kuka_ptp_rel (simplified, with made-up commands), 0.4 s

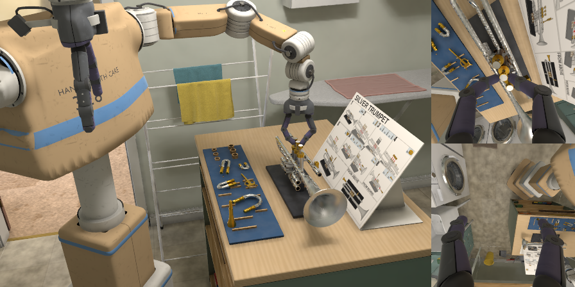R joints 163 27 -124 105 -84 61 27, 297 -258 569, 0 0 -100, -57 82 0, 126, tips 0 -74 146, 0 74 147. L joints 91 47 -117 65 -67 12 -61, 431 470 184, 0 0 -100, 99 16 0, 14, tips 0 16 145, 0 -14 145. Torso joints 716. Base. Camera 728 -716 784, -40 80 -44, 91 42 -6

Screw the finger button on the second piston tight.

L: PTP_REL {A1 -5.01, A2 0.60, A3 11.02, A4 -2.69, A5 -5.81, A6 -5.49, A7 42.42}
L: GRIP(11.3)
